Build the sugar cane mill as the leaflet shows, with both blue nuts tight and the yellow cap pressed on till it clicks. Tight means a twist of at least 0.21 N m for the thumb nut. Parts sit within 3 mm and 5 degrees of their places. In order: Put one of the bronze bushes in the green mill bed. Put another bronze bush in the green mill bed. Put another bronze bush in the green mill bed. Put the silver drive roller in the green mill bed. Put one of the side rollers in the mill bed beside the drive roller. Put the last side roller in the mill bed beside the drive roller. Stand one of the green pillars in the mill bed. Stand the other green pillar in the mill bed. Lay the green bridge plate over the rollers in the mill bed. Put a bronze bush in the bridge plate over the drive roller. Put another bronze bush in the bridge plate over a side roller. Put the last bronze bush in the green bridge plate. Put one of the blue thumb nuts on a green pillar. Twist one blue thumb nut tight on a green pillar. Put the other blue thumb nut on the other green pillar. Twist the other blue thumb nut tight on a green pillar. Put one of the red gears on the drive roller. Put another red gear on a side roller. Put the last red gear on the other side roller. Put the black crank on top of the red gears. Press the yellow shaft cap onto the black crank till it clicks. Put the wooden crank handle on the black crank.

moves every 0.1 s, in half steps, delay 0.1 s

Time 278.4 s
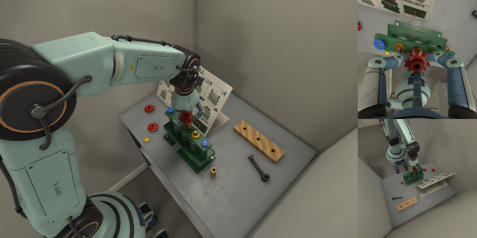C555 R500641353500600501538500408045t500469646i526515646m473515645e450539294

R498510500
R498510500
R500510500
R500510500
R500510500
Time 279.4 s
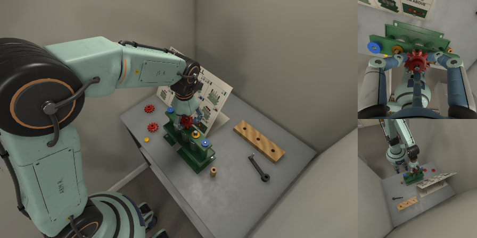C555 R500647353500600501538500408045t500469646i526515646m473515645e451541296

R500510498
R500510500
R500510500
R500510500
R500510500
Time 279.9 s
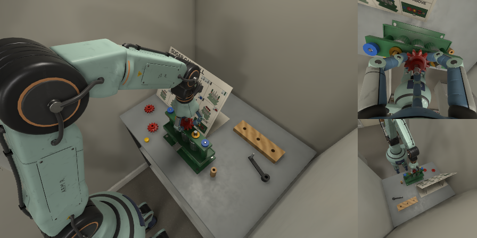C555 R500650353500600501538500408045t500469646i526515646m473515645e452541297

R500510500
R500510500
R500510500
hold
hold
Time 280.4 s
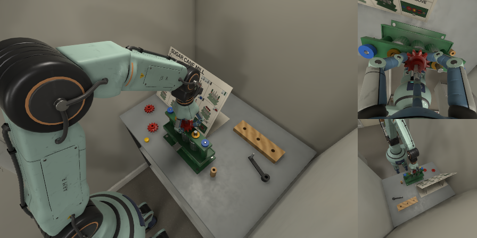C555 R500653353500600501538500408045t500469646i526515646m473515645e453542298

hold
R500498500500496500500i485490494
R500500500500494500500t500510497i489492496m511493496
R500500500500496500500t500503499i496497499m504498499
Rt500499500i501501500m499501500
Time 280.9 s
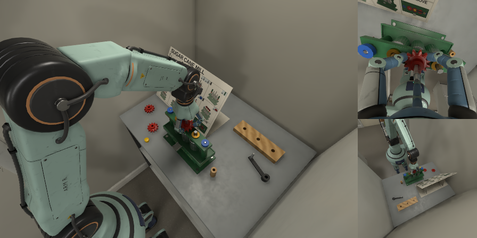C555 R500653353500600501540500409045t500469646i527515646m473515645e453542298

Rt500497500i502502500m497501500
Rt500497500i502502500m497502500
Ri502501500m498501500
hold
hold
R500496500i502501500m499501500
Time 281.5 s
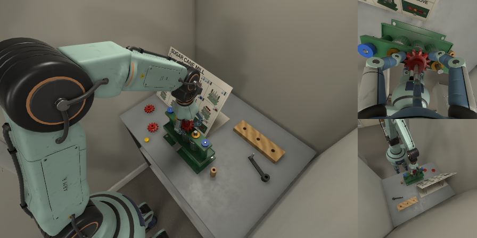C555 R500653353500600501541500409054t500464646i530517646m470517646e453542298

R500478500t500499500
R500458500t500497500i503503500m497503500
R498448500500498500500m497502501
R496450504t500498501
R482458522500494500500
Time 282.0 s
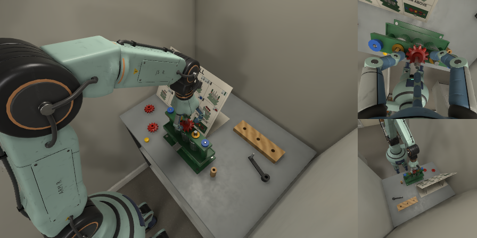C555 R500644353500600501542501409060t500462646i533519646m467519646e451540295

R464466542500488500500t500499500i501500500
R443480555500484500500
R427494559500482500500
R415510553500480500500
R412524541502480500500
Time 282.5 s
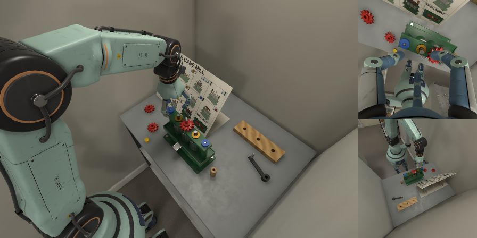C555 R486638365501600501553500415062t500461646i534520646m466519647e446539297

R412538535502482500500
R418548535502482500500
R426560535502482500500
R432568537500480500500
R442576535500480500500
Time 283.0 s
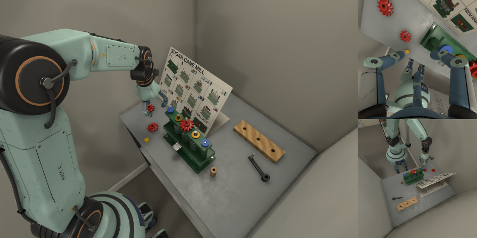C555 R464651375502600501567499426062t500461646i534520646m466519647e442541304

R450582533502482500500
R462590526502482500500
R472594518502482500500
R482598512502480500500
R490596506502482500500
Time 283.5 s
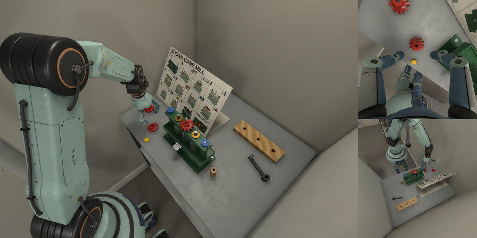C555 R453675383503600502580499440062t500461646i534519646m466519647e441550320

R496582502502486500500
R498560500502492500500
R500532500502496500500
R500510500
hold
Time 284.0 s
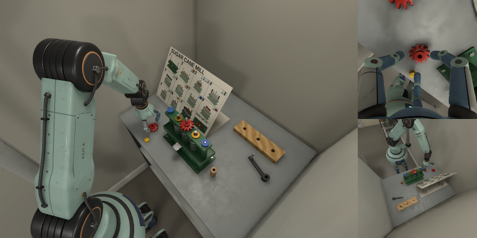C555 R452691384502600503585499447062t500461646i534520646m466519647e443559331

hold
R508522500
R514542500
R510548500
R504542500
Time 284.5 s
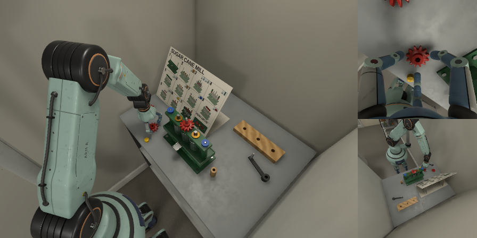C555 R454697384502600503585499447062t500461646i534520646m466519647e444562334

R500524500
R500508500
R500502500500498500500
Rt500505500i495497500m505497500
Rt500511500i490494500m510494500
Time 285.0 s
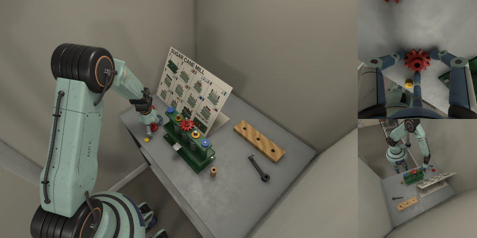C555 R454701383502600502585499448062t500461646i534519646m466519646e445566337

Rt500511500i490494500m511494500
Rt500501499i498499499m502499499
Rt500505498i492496497m507496497
Rt500511495i485492493m515492493
Rt500513495i483490493m517491493
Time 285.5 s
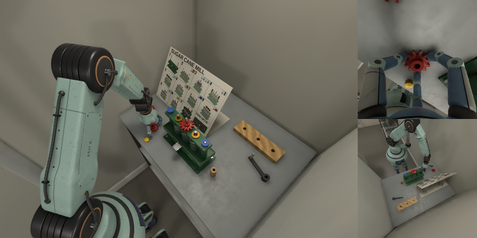C555 R454702383502600502585499448049t500467646i528516646m472516646e445566337

Rt500512496
Ri485491494
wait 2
R500470500500492500500
R500436500500480498500
R502410500498462500500
R504400498498446500500
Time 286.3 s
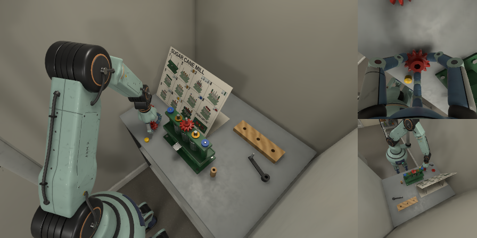C555 R454695384503600503589499454045t500469645i527515645m473515645e444562333

R508394496498438500500
R512394494498438500500
R518396490498438500500
R528398484498438500500
R542408474498438500500
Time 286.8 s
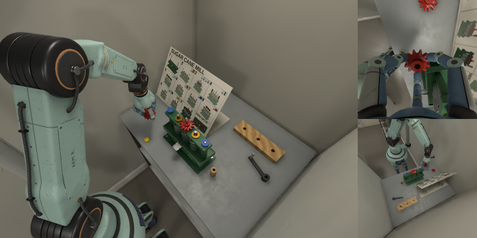C555 R457667382501600503600498507045t500469645i527515645m473515645e442548317

R556416465498438500500
R566424461498438502500m514491494
R572430461498438500500
R578440459498438500500
R584450459500438500500
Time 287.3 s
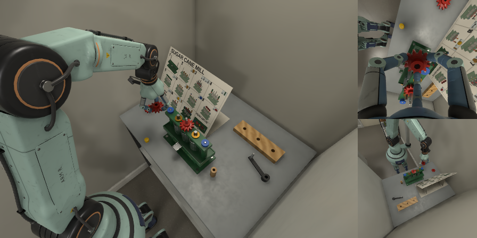C555 R471645373499600502579499562045t500469645i526515645m473515645e443540301

R582476463500444500500
R574502467500452498500
R548526479498466498500
R520534492498480500500
R504526498
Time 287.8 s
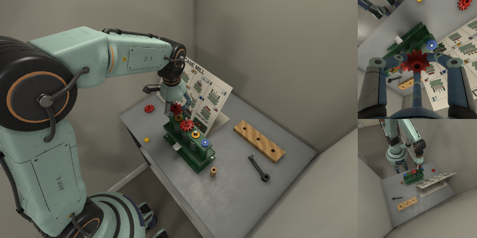C555 R490641363498600502542499591045t500469645i526515645m473515645e448540298

R500510500500498498500
hold
R500498500i485490493
hold
R502502500
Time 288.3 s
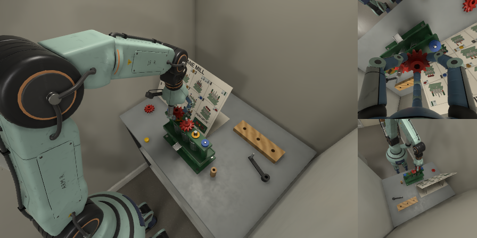C555 R491644363498600501538500592045t500469645i526515645m473515645e449541299

R502508500500498500500
R504510502
R504510502
R502510502500498500500
R500510500
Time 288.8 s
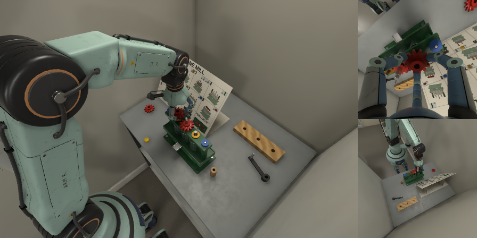C555 R492647364498600501537500593045t500469646i526515645m473515645e450542300

R500508500
R500508500i486490494m515492495
R500510500
R500510500
R500510500
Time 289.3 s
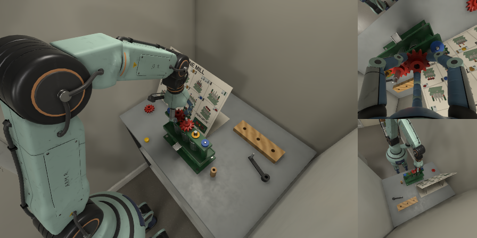C555 R492650364498600501536500593045t500469646i527514645m473515645e451543302

R500510500
hold
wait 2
R500500498t500506498i493495497m507496497
Rt500501500i499500500m501500500
Rt500498500i502501500m498501500
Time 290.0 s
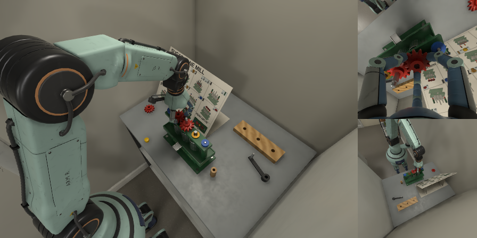C555 R492651364498600501536500593046t500468646i527515645m473515646e452543302

Rt500497500i502501500m497501500
Ri502501500
Ri502501500m497502500
Rt500498501i502502501
Ri502502501m498502501
R498490502t500496501i503503501m497502501
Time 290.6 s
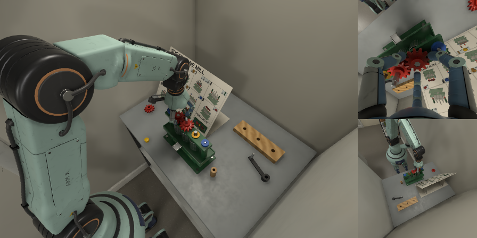C555 R492651364498600501536500593055t500464646i531517646m469518646e452543302

R494470506t500497500i503502500
R480464520500496500500
R460478542500488500500
R443500563500480500500
R431516577498474500500
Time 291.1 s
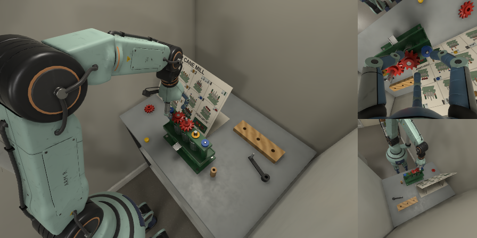C555 R486646370498600501531500595062t500461647i534519646m466519647e449542302

R427530577498472500500
R429540575500470500500
R433550571500470500500
R437560567500470498500
R441568565500470498500
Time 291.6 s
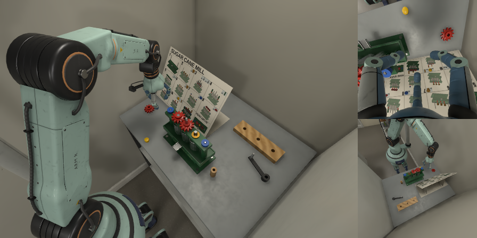C555 R467656390499600498504502600062t500461647i534519646m466519647e446549318

R443572563500472500500
R445574563500472500500
R449574563502470500500
R449576561500470500500
R451576557500472500500
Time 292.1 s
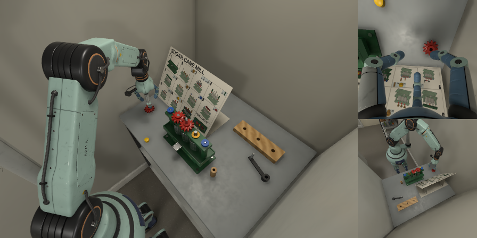C555 R452676408500600497476503597062t500461647i534519646m466519647e442564336

R460572546500476500500
R478560528502484500500
R490540512502492500500
R498516504
R500504500
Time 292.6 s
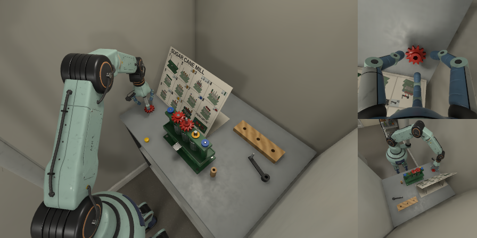C555 R444691416501600496461504592062t500461647i534519646m466519647e438579348

hold
hold
R508520500500498500500
R514542500
R512550502
R504544502
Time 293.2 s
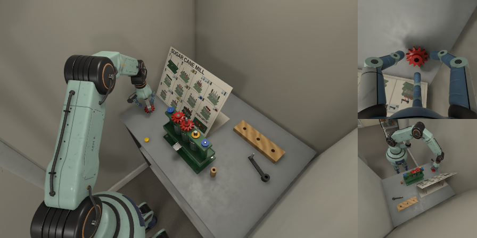C555 R446696416501600497460503592062t500461647i534519646m466519647e439582349

R500526500
hold
Rm499501500
Rt500506500i495498500m505497500
Rt500512500i490495500m510494500
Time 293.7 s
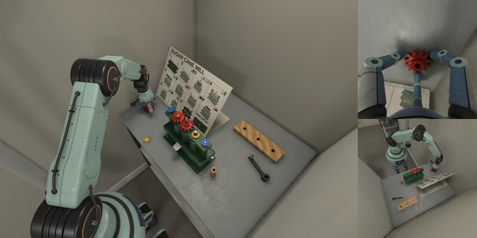C555 R446701417501600497460503592062t500461647i534519646m466519647e439585351

Rt500512500i490494500m510494500
Rt500502499i498499499m502499499
Rt500506497i492495496m509495496
Rt500512495i485491493m516491493
Rt500514495i483490493m517490493
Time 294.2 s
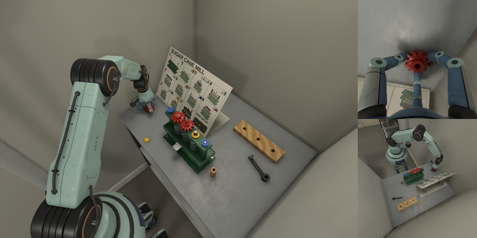C555 R446701417501600497460503592048t500468646i528516646m472516646e439585351

hold
hold
R500470500
R500440500500498500500
R502414496500496500500
R506400490500494500500
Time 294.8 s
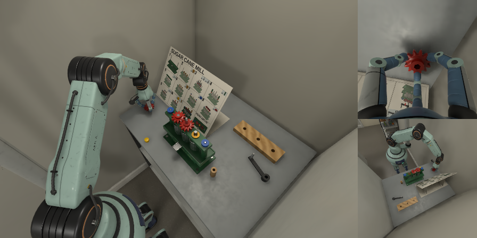C555 R447695417501600497460503591045t500469646i527516645m473515646e439581349

R512396486500494500500
R518400478500496500500
R528408464500494500500
R537416452500494500500
R549432439498496500500
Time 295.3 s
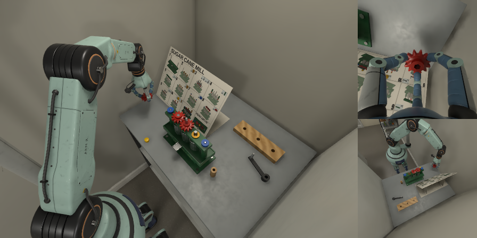C555 R451669411502600498455502589045t500470646i526516645m473515646e440564337

R555442431498494500500
R559450429498494500500
R561452429498494500500
R563454429
R565454429500496498500
